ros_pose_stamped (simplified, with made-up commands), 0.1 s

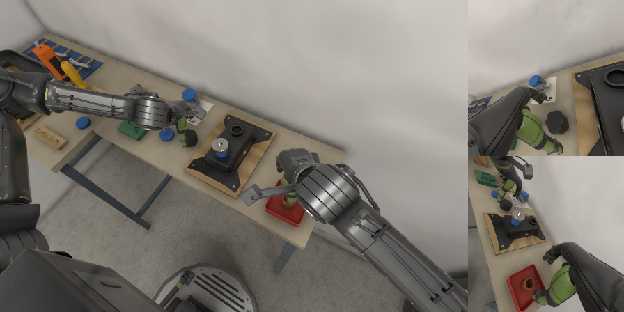R 440 -118 149, 1 0 -100, 82 57 1, 62, tips 15 8 124, 24 85 126, 7 85 125, -10 40 66, -21 39 59. L 498 234 70, 0 0 -100, -88 -48 0, 90, tips 15 6 124, 24 -99 125, 6 -100 126, -10 -40 66, -22 -39 60. Base. Camera 200 -170 664, 41 32 -85, 50 -86 -8
right_pose: {position: {x: 0.4396, y: -0.1176, z: 0.1487}, orientation: {x: 0.465, y: 0.885, z: 0.004, w: 0.004}}
right_gripper: {position: 0.0617}
right_thumb: {thumb_x: 0.0151, thumb_y: 0.0083, thumb_z: 0.1241}
right_index: {index_x: 0.0236, index_y: 0.0852, index_z: 0.1256}
right_middle: {middle_x: 0.0066, middle_y: 0.0849, middle_z: 0.1251}
right_ring: {ring_x: -0.0100, ring_y: 0.0399, ring_z: 0.0656}
right_little: {little_x: -0.0215, little_y: 0.0390, little_z: 0.0594}
left_pose: {position: {x: 0.4984, y: 0.2335, z: 0.0696}, orientation: {x: -0.861, y: 0.509, z: 0.000, w: 0.001}}
left_gripper: {position: 0.0905}
left_thumb: {thumb_x: 0.0149, thumb_y: 0.0060, thumb_z: 0.1244}
left_index: {index_x: 0.0237, index_y: -0.0994, index_z: 0.1255}
left_middle: {middle_x: 0.0060, middle_y: -0.0996, middle_z: 0.1258}
left_ring: {ring_x: -0.0102, ring_y: -0.0400, ring_z: 0.0660}
left_little: {little_x: -0.0218, little_y: -0.0387, little_z: 0.0597}
base: {forward: 0.0000, left: 0.0000, turn_left: 0.000}

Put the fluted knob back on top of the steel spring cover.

right_pose: {position: {x: 0.4395, y: -0.1175, z: 0.1488}, orientation: {x: 0.465, y: 0.885, z: 0.004, w: 0.004}}
right_gripper: {position: 0.0620}
right_thumb: {thumb_x: 0.0151, thumb_y: 0.0074, thumb_z: 0.1244}
right_index: {index_x: 0.0235, index_y: 0.0857, index_z: 0.1257}
right_middle: {middle_x: 0.0060, middle_y: 0.0857, middle_z: 0.1254}
right_ring: {ring_x: -0.0100, ring_y: 0.0398, ring_z: 0.0656}
right_little: {little_x: -0.0213, little_y: 0.0390, little_z: 0.0595}
left_pose: {position: {x: 0.4972, y: 0.2329, z: 0.0625}, orientation: {x: -0.861, y: 0.509, z: 0.000, w: 0.001}}
left_gripper: {position: 0.0843}
left_thumb: {thumb_x: 0.0149, thumb_y: 0.0000, thumb_z: 0.1243}
left_index: {index_x: 0.0237, index_y: -0.0934, index_z: 0.1255}
left_middle: {middle_x: 0.0060, middle_y: -0.0946, middle_z: 0.1258}
left_ring: {ring_x: -0.0103, ring_y: -0.0399, ring_z: 0.0659}
left_little: {little_x: -0.0215, little_y: -0.0387, little_z: 0.0598}
base: {forward: 0.0001, left: 0.0000, turn_left: 0.000}
